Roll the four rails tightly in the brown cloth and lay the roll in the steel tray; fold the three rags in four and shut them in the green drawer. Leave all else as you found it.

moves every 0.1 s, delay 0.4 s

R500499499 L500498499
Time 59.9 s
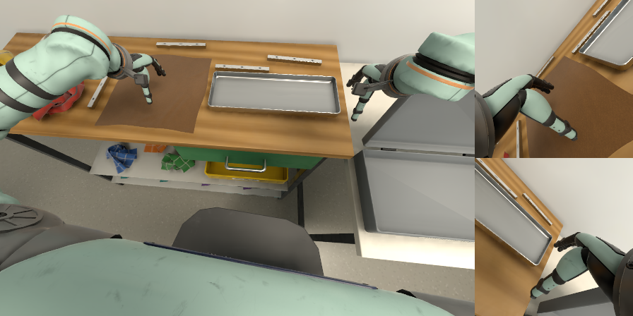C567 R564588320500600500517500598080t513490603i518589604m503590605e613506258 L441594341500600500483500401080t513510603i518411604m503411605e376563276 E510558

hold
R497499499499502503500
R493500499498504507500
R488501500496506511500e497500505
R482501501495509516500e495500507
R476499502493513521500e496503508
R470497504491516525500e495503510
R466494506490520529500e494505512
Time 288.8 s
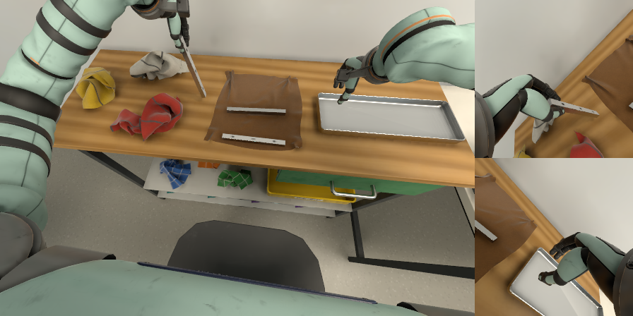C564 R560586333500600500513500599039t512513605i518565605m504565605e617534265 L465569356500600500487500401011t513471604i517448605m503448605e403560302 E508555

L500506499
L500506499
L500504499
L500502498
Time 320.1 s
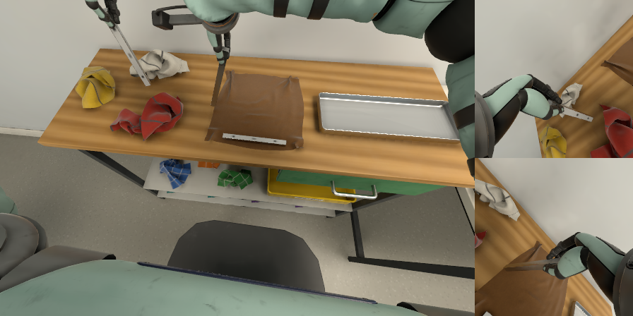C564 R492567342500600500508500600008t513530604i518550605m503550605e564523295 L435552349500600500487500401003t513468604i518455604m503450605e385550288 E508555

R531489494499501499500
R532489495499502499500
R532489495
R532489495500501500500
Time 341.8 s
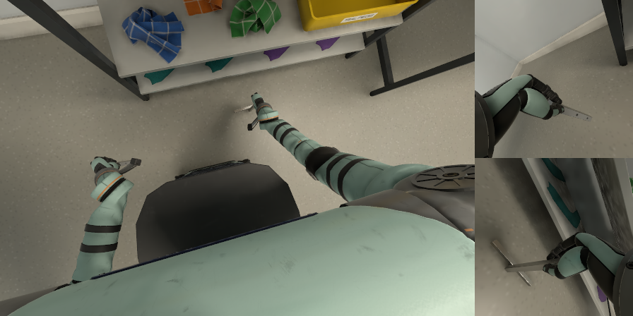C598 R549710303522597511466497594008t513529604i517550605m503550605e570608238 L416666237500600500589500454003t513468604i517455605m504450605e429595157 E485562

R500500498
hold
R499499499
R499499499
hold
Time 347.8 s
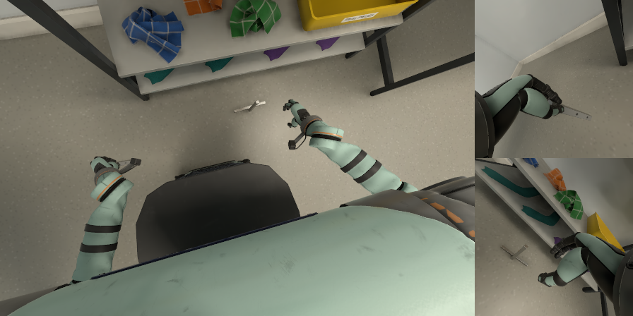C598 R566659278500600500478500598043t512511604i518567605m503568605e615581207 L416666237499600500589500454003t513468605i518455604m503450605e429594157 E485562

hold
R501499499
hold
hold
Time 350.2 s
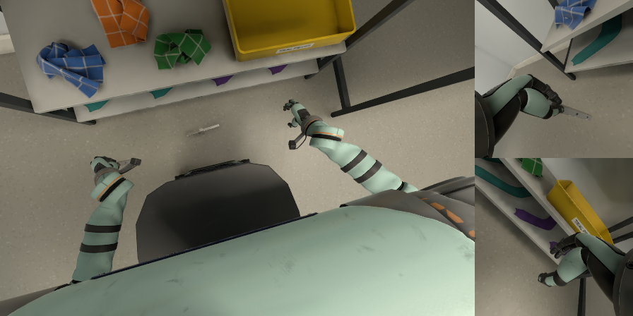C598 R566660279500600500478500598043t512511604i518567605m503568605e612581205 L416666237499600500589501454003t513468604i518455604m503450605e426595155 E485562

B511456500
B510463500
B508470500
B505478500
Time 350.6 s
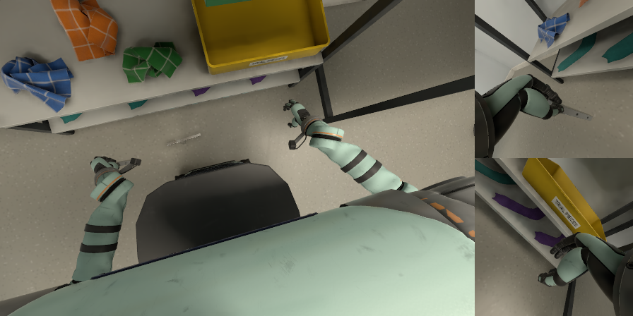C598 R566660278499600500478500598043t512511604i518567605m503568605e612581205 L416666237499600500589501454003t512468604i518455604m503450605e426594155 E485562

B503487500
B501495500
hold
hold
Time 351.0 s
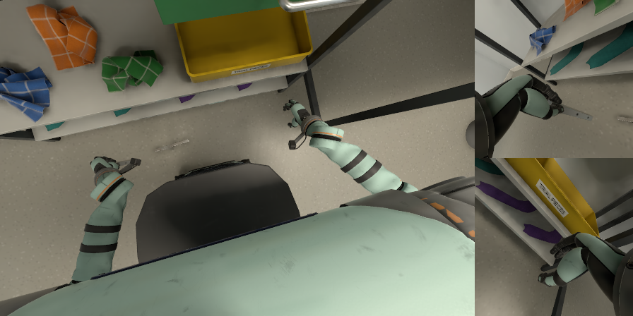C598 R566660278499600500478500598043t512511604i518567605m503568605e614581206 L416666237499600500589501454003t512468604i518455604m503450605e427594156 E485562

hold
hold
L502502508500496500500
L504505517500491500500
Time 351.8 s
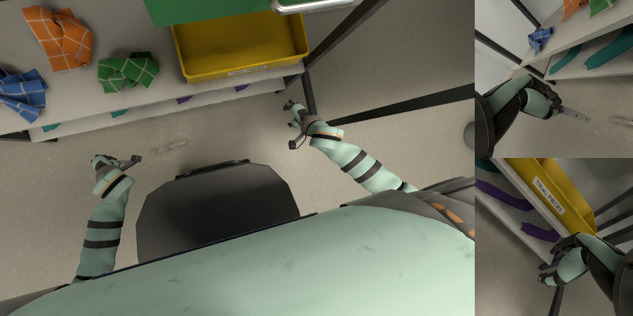C598 R566659279500600500478500598043t512511604i518567605m503568605e615581207 L417667240500600500591500458003t512468604i518455604m503450605e431596159 E485562

L505505519499490501500e504511530
L505505520500490500500e504510530
L505505520500489500500e503509531
L506506519499490500500e502508530
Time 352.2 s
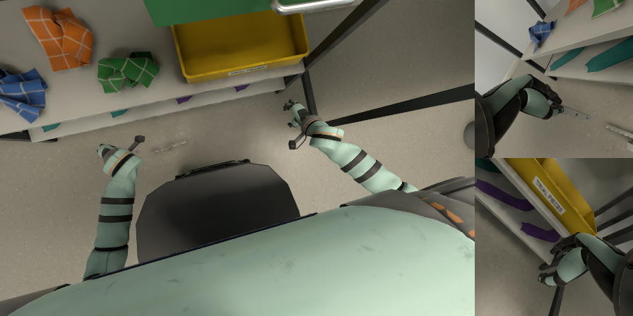C598 R566659278500600500478500598043t512511604i518567605m503568605e615581206 L419671250499600498597500475003t512468604i518455604m503450605e437604173 E485562

L510511512e496505524
L515517505500498500500e492502518
L516520501e496502515
L517520501
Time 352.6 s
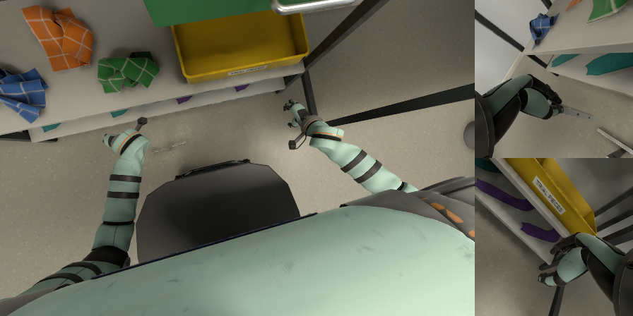C598 R566659278500600500478500598043t512511604i518567605m503568605e615581206 L421674257499600497599501489003t512468604i518455604m503450605e438607183 E485562

L517520502
L517520501
L517520501
L517519501
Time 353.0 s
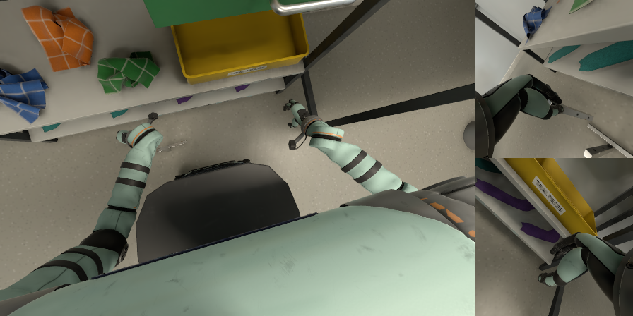C598 R566659278500600500478500598043t512511604i518567605m503568605e615581206 L429684260499600497600501493003t512468604i518455604m503450605e438609193 E485562

L512516500
L506513499
L504513498
L505513498
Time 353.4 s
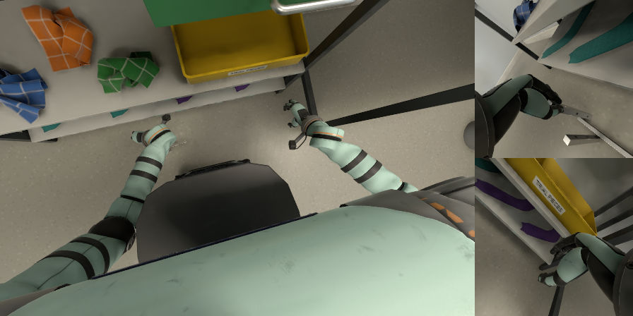C598 R566659278500600500478500598043t512511604i518567605m503568605e615581206 L436694261499600497600501493003t512468604i518455604m503449605e442610200 E485562

L505512498
L504511498
L502505499
L500500499
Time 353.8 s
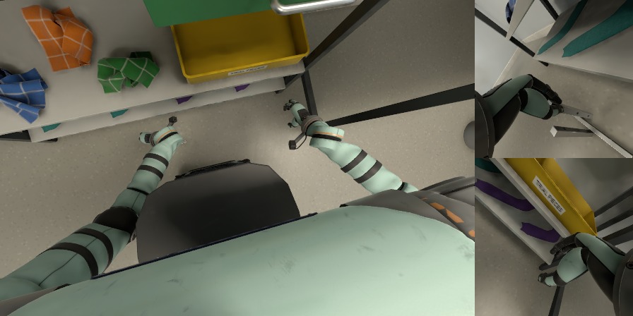C598 R566659278500600500478500598043t512511604i518567605m503568605e615581206 L439701260499600497600501492003t512468604i518455604m503449605e444610205 E485562

hold
L500498500
hold
L500499499t500491497
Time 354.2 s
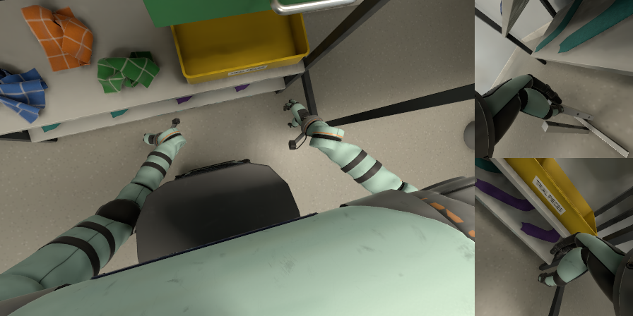C598 R566659278500600500478500598043t512511604i518567605m503568605e615581206 L440704260499600497600501493003t512468604i518455604m503449605e445609208 E485562

L500501499499499500500
L500502499
L499502498499499500500
L499502497499499500500
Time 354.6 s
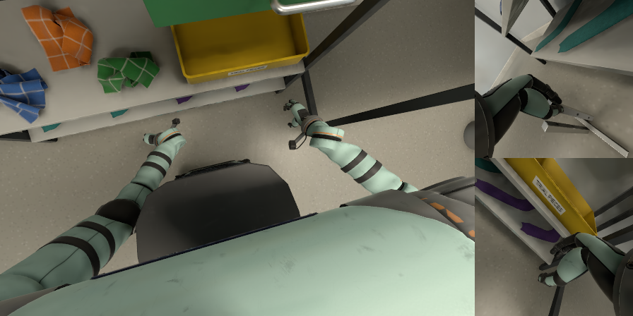C598 R566659278500600500478500598043t512511604i518567605m503568605e615581206 L440705260499600497600500493003t512468604i518455604m503449605e445609208 E485562

L500502498499499500500
L500502499
L500501500
L499501500
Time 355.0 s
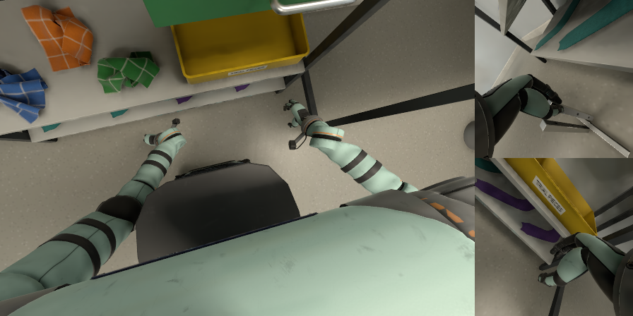C598 R566659278500600500478500598043t512511604i518567605m503568605e615581206 L439706259499600495600501494003t513468604i518455604m503450605e446609210 E485562

L499501500
L500500500
L500501499
L500502499
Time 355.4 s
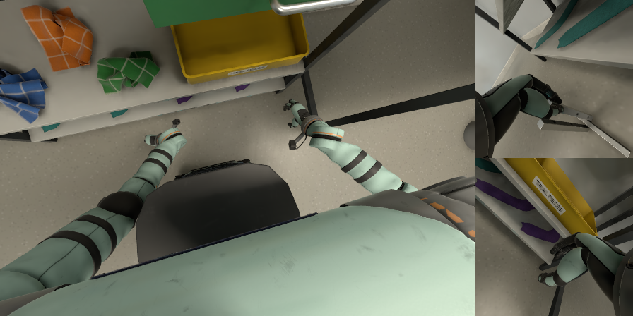C598 R566659278500600500478500598043t512511604i518567605m503568605e615581206 L440708259499600495600500495003t513468604i518455604m503450605e446609213 E485562

hold
hold
hold
hold
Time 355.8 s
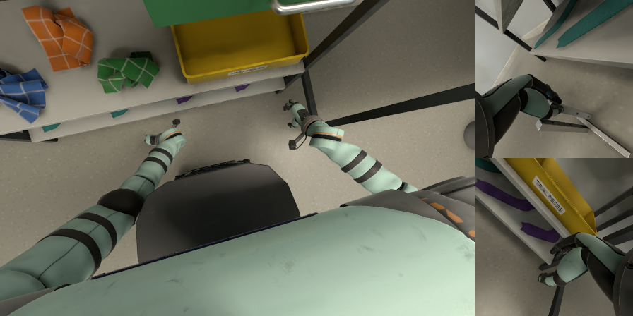C598 R566660278500600500478500598043t512511604i518567605m503568605e615581207 L439709259499600495600501495003t513468604i518455604m503450605e447609215 E485562

L499500499
hold
L500499500
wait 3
L499500499t499495499i500501500m500504499
Lt500499500i500501500m500501500
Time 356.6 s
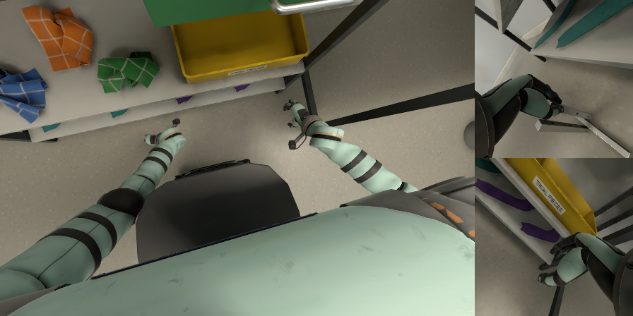C598 R566659278500600500478500598043t512511604i518567605m503568605e615581206 L439709259499600495600501495003t513468604i518455604m503450605e447609215 E485562

Lt500501500i500499500m500499500
Lt500501500i500498500m500498500
Lt500502500i500497500
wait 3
Lt500501499i500498500m500498499
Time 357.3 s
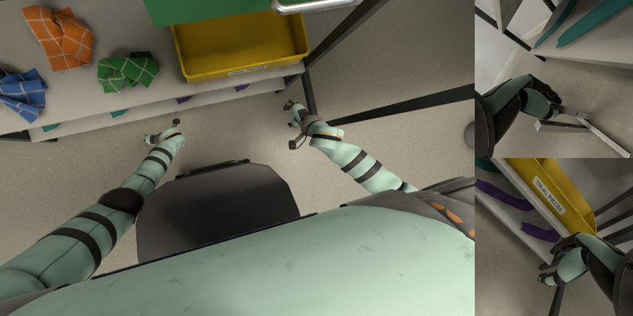C598 R566659278500600500478500598043t512511604i518567605m503568605e615581206 L439709259499600495600501495006t513470605i518454604m503448605e447608215 E485562

Lm500498500
Lt500501500
hold
Lt500502500i500499500
Lm500501500
Li500499500
hold
Lt500504501i500496501m500498500
Lt500504500i500495501
hold
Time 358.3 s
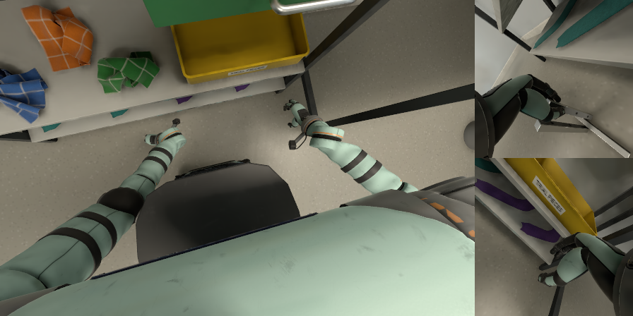C598 R566659278500600500478500598043t512511604i518567605m503568605e615581206 L439709259499600495600501495013t512473604i518450604m503446605e447608215 E485562

hold
Lt500502500i500497500m500498500
hold
Lt500503500i500497500m500497500
hold
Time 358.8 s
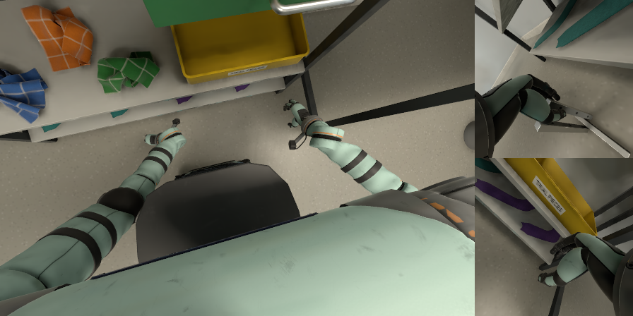C598 R566659278500600500478500598043t512511604i518567605m503568605e615581206 L439709259499600495600501495020t512477604i518445605m503444605e447608215 E485562

Lt500503500i500497500m500497500
hold
Lt501503500i500497500m500497500
hold
hold
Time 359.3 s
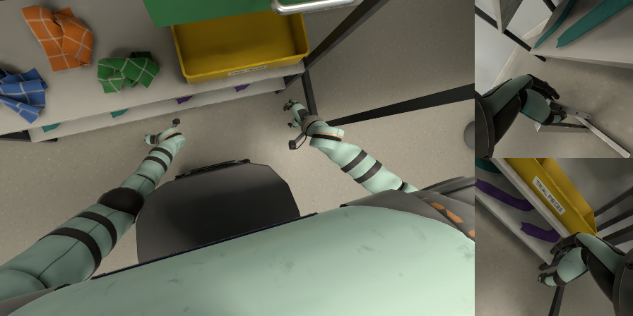C598 R566659278500600500478500598043t512511604i518567605m503568605e615581206 L439709259499600495600501495026t512480604i518441605m503441605e447608215 E485562

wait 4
L501498500
hold
hold
hold
L500493499t500501500i500499500
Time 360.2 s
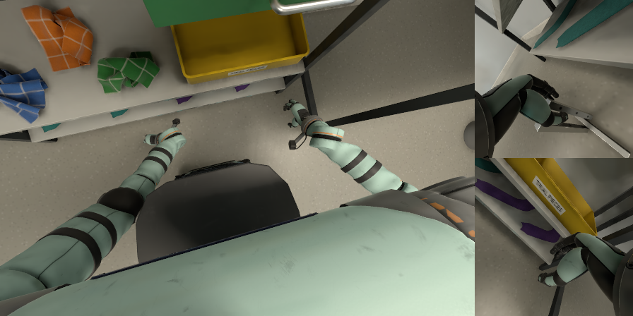C598 R566659278500600500478500598043t512511604i518567605m503568605e615581206 L439709259499600495600501495032t513483604i518438605m503438605e447608215 E485562

L500487499t500502500m500499500
L500486499e494501487
L499486499i500499500
L500486500
L500486500500501500500t500503500i500497500m500497500
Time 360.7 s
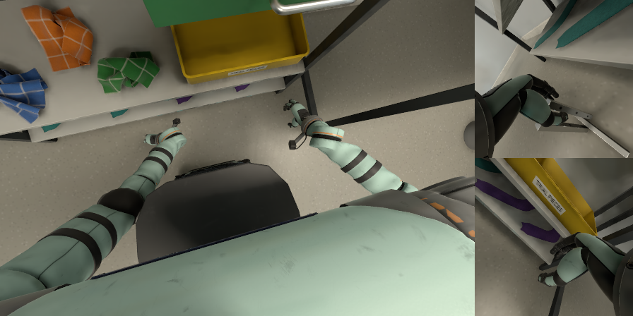C598 R566659278500600500478500598043t512511604i518567605m503568605e615581206 L440707259499600495600500495033t513483604i518438605m503438605e446609211 E485562

L500488498501506500500
L500489497502510500500
L501489496503512499500t500503500i500497500m501497500
L500490496503513499500
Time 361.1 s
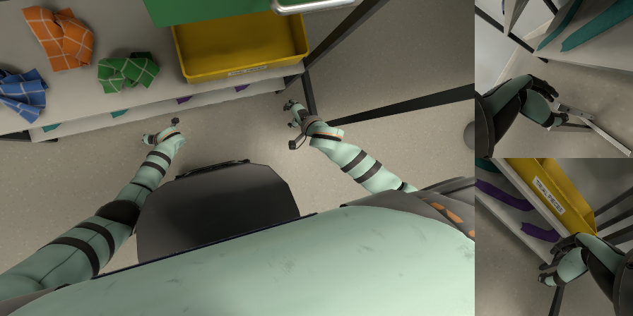C598 R566660278500600500478500598043t512511604i518567605m503568605e615581206 L440702259499600495600500495035t513485604i518437605m503437605e445610207 E485562

L501490496502513499500t500505500i500495500m500496500
L501490497502513499500t500502500i500498500m500498500
L500493497502515500500t500505500i500495500m500495500e480497491
L500497497501516500500t500502500i500498500m500498500e478497495
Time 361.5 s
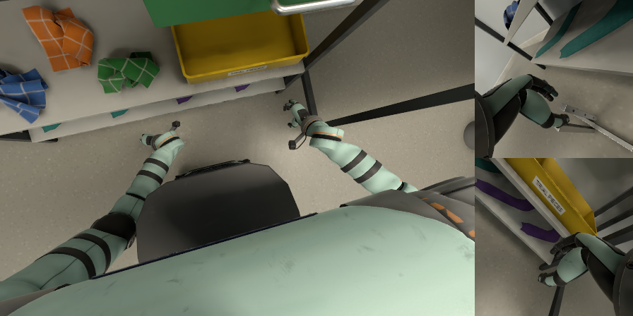C598 R566660278500600500478500598043t512511604i518567605m503568605e615581206 L440698258499600497598500482041t513487604i518434605m503434605e441610199 E485562

L500498497500516500500t500505500i500495500m500495500
L500498497500517500500t500502500i500499500m500498500
L500498498500517499500t500505500i500495500m500495500
L500498498500517499500t500502500i500499500m500499500
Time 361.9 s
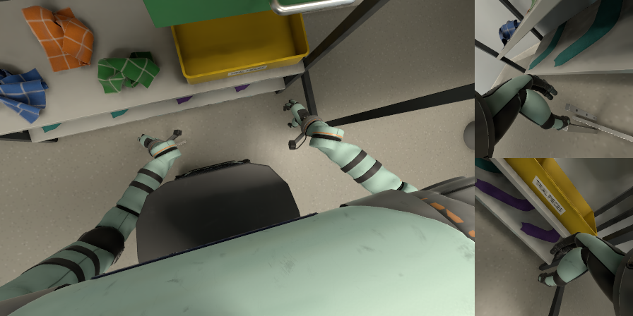C598 R566660279500600500478500598043t512511604i518567605m503568605e615581207 L440694257500600500592500461048t513491604i518430605m504430605e434609192 E485562

L500498497500517500500t500506500i500495500m500495500
L500498497500516500500t500502500i500499500m500498500
L500498498500516499500t500506500i500494500m500494500e478493505
L500498498500517499500t500502500i500498500m500498500
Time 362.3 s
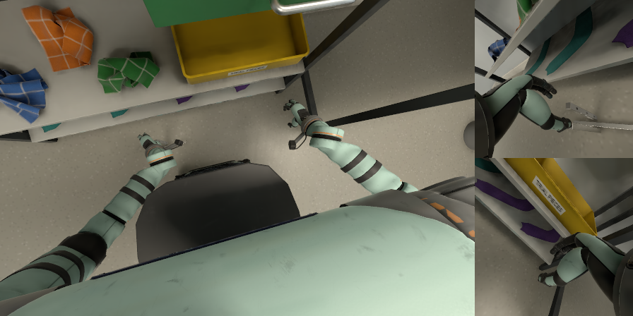C598 R566659278500600500478500598043t512511604i518567605m503568605e615581206 L440694256500600500579500439056t512495604i518426605m504426605e425607191 E485562

L500498497500517500500t500505500i500494500m500495500
L501497497500517500500t500502500i500498500m500498500
L500497497500517499500t500505500i500495500m500495500
L500498497500515499500m500496500
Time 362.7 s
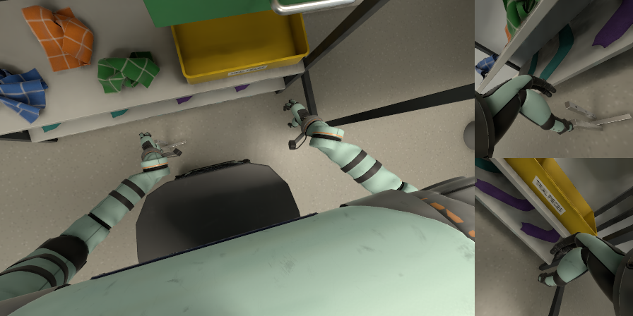C598 R566659278500600500478500598043t512511604i518567605m503568605e615581207 L441693255500600500561500421065t512499604i518422605m503422605e416604191 E485562

L500499498500509500500e489495508
hold
hold
hold
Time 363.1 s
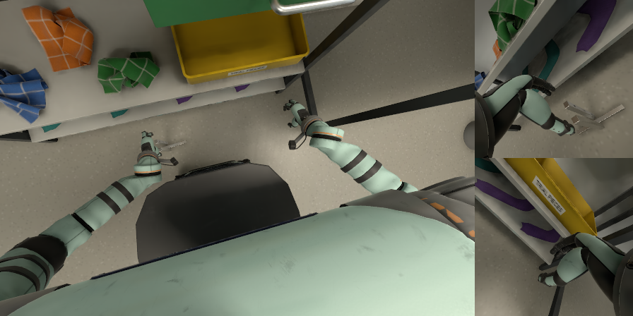C598 R566659278500600500478500598043t512511604i518567605m503568605e615581207 L441693254500600500536500407077t512505604i518415605m503417605e407600193 E485562

hold
Li499500500m500505500
Lt500501500i497498500m500524494
Lt501503499i496497499m501543477
Li496497499m502540463
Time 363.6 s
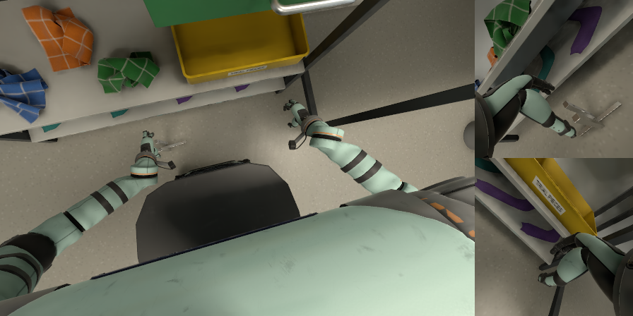C598 R566659278500600500478500598043t512511604i518567605m503568605e615581206 L441693254500600500531500405080t512507604i518414605m503414605e405600195 E485562

Lt500503499m501524467
hold
Lt500501500
Lm500501495
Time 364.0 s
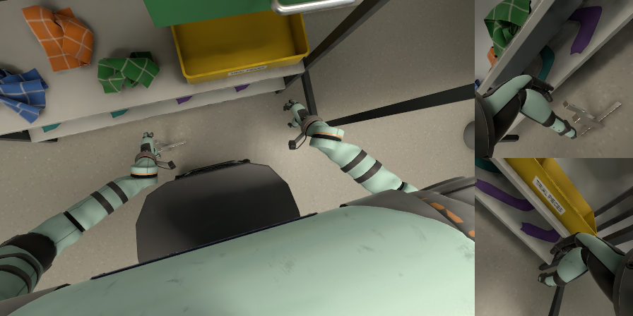C598 R566659278500600500478500598043t512511604i518567605m503568605e615581206 L441693253500600500531500405063t513509604i514412604m504455585e405600195 E485562

hold
hold
B502507500
B504521500
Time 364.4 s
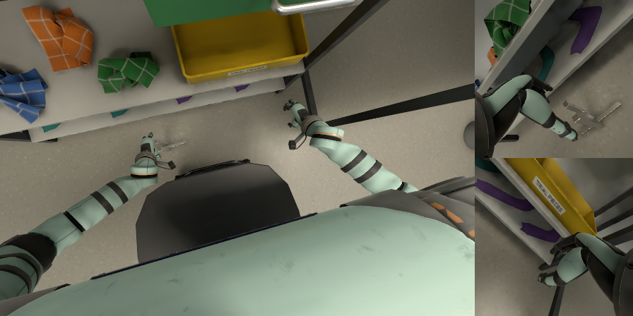C598 R566659278500600500478500598043t512511604i518567605m503568605e615581206 L441693253500600500531500405061t513511603i513412604m505463565e405600195 E485562

B506534500
B508540499
B507537499
B505526500
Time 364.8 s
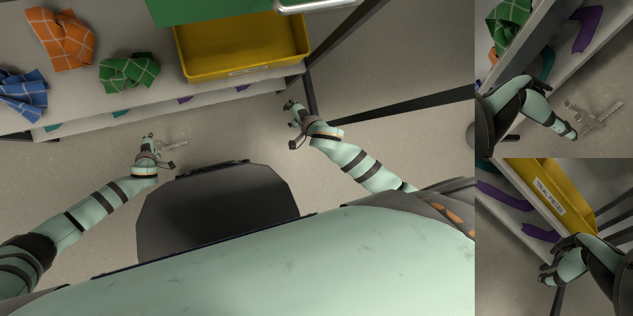C597 R565660278499600500478500598043t512511604i518567605m503568605e615581207 L440692253499600500531500405060t513511603i513412604m505464563e405600195 E485562

hold
hold
hold
hold
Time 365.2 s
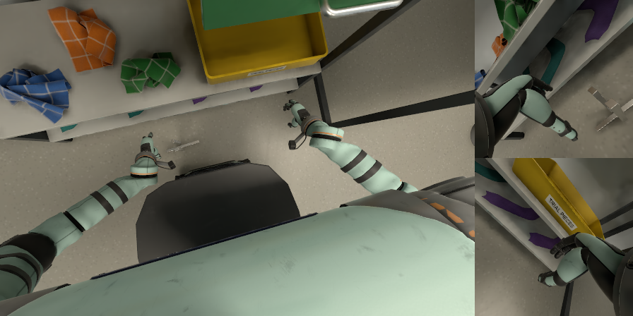C598 R567659278500600500478500598043t512511604i518567605m503568605e617581206 L442693254500600500531500405060t513511603i513412604m505464563e407600195 E485562

hold
hold
L500498500
hold
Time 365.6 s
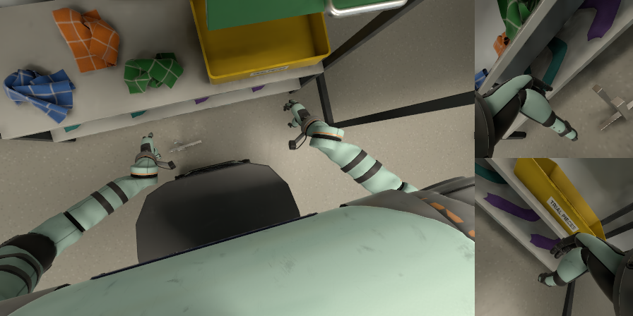C598 R566660278499600500478500598043t512511604i518567605m503568605e615581206 L440693253499600500531500405060t513511603i513412604m505464563e405600194 E485562

hold
L504502499501500495500i500499500
L509505498501500491500t500499500
L511505497501500490500
L510505497501500489500t500499500i500501500
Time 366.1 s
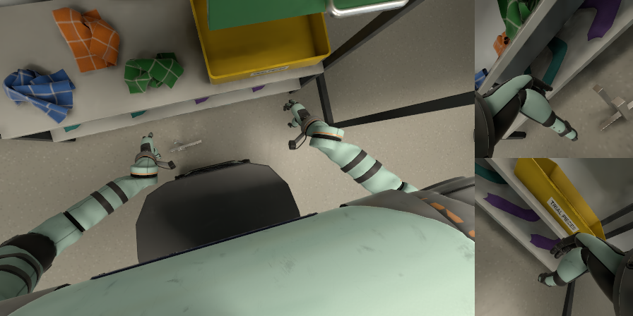C598 R566659278500600500478500598043t512511604i518567605m503568605e615581206 L441693254500600500531500405060t513511603i513412604m505464563e405600195 E485562

L510505497501499489500
L510506498501499489500t500499501
L511506498501500489500
L510506497501500490500t500498501i500501501
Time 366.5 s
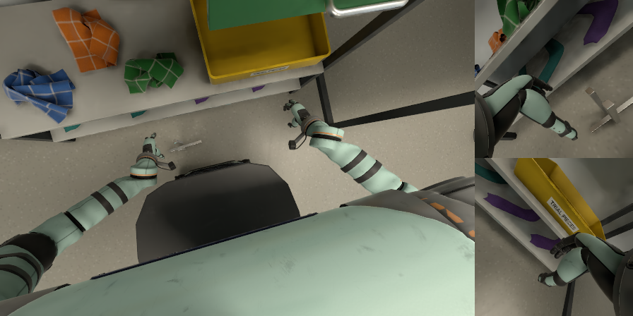C598 R566659278500600500478500598043t512511604i518567605m503568605e615581206 L444695253510600501531498405059t513510603i513411604m505464563e406600195 E485562

L507508499501500494500t500499500i499500500
L506511501t500499500i500501500e511506507
L506512502
L506513501i500501500
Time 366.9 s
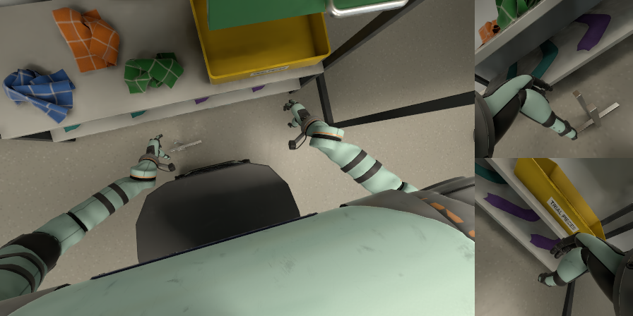C598 R566659278500600500478500598043t512511604i518567605m503568605e615581206 L450698252526596502531494405058t513509604i513413604m505464563e407601194 E485562

L505513502
L505512502
L505512502t500499501i500500501
L505512501i500501501
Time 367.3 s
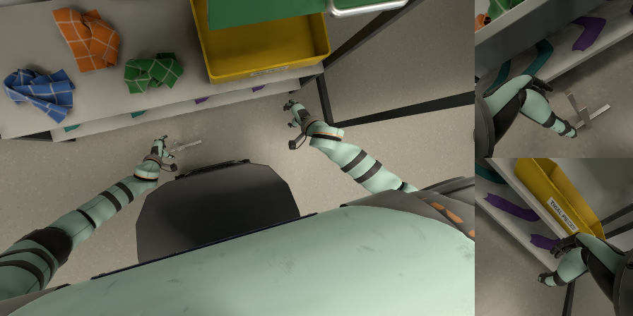C598 R566659278500600500478500598043t512511604i518567605m503568605e615581206 L453703252532595503530493405056t513508604i513414604m505464563e412603196 E485562

L505510501
L505507502t500498500
L504506501i500501500
L504506501i500502500
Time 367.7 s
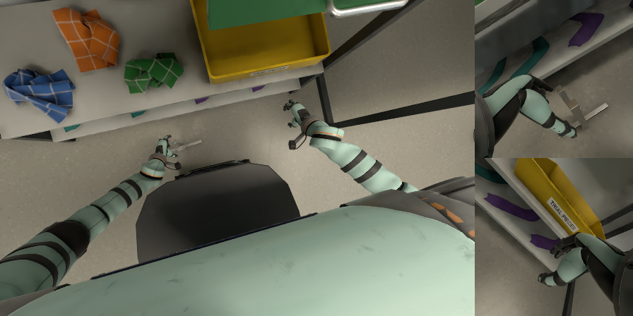C598 R566659278500600500478500598043t512511604i518567605m503568605e615581206 L455709253532595503530493405056t513508604i513414604m505464563e419606198 E485562

L504506501t500496501i500504501
L504506501t499500500i499500500
L503503501t500501500i500499500
Lt500501500
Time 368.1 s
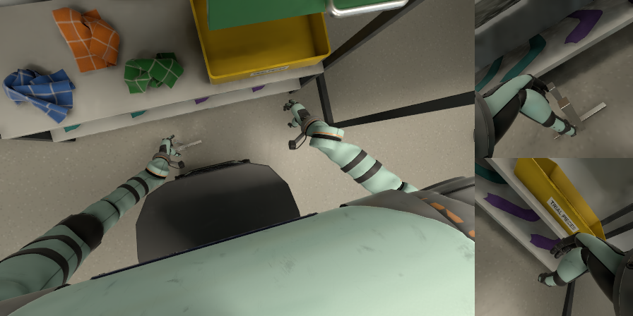C598 R566659278500600500478500598043t512511604i518567605m503568605e615581206 L457713254532595503530493405053t513505604i513415605m505464563e425608201 E485562

hold
hold
Li500501500
Lt500495501i500505501m500500499
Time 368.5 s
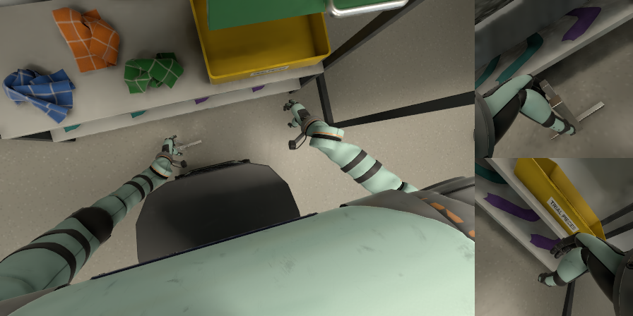C598 R566659278500600500478500598043t512511604i518567605m503568605e615581206 L459716254532595503530493405051t512504605i512417606m505464563e430609205 E485562

Lt500499500i500501500m501500500
Lt500499500i500501500
Lt500496501i500505501m500500499
Lt500501500i500499500m499500500
Lt500497500i500503500m500500499
Lt500494501i500506501m500500498
Lt500491501i500509501m500500497
Lt500503499i500496499m500500501
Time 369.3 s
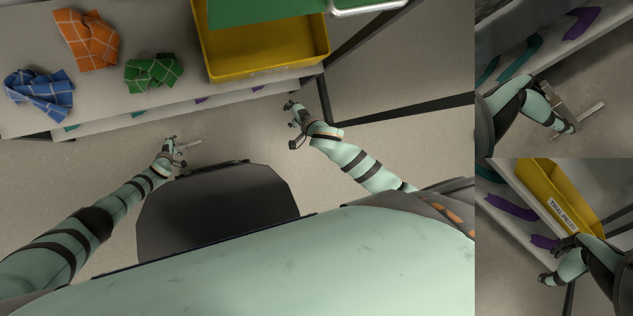C598 R566659278500600500478500598043t512511604i518567605m503568605e615581206 L459716254531595503530493405048t513502605i513420606m505464562e430609205 E485562

Lt500506499i500494499
Lt500502499i500498499m500500501
L501498500t500502499i500498499m500500501
Lt500499500i500501500
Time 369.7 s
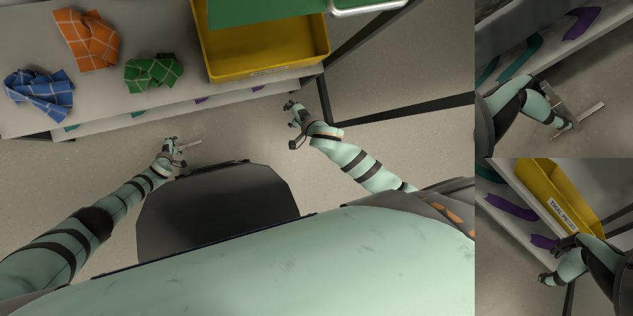C598 R566659278500600500478500598043t512511604i518567605m503568605e615581206 L459716254531595503530493405038t513495606i513427607m505464560e430609205 E485562

Lt500502499i500498499
L500499499t500499500i500502500
Lt500495500i500506500m500500498
Lt500498500i500501500m500499500
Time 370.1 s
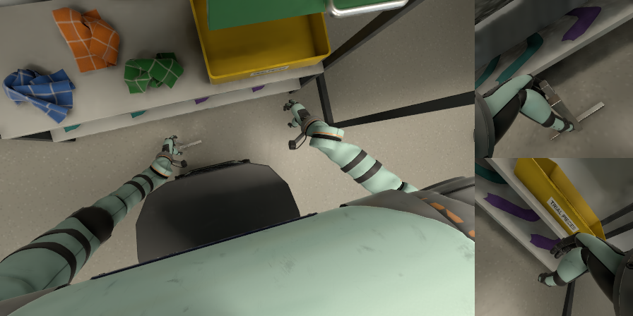C598 R566659278500600500478500598043t512511604i518567605m503568605e615581206 L459716254531595503530493405045t513500605i513421606m505464562e430609205 E485562

Lt500498500i500503500
Lt500501500i500498500m500500501
L501498500
Lt500497500i500503500
